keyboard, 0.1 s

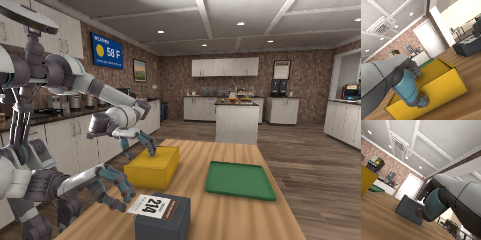R -154 303 439, 82 53 -22, 51 -85 -14, 26, tips 21 35 153, 30 81 155, 6 82 155. L -164 299 738, 50 86 -10, -84 51 18, 71, tips 21 -11 153, 30 -103 155, 6 -102 155. Base. Camera 379, 0 19 98, 100 0 0

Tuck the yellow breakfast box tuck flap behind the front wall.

L> d6 s1 x1 middle 0 -1 0
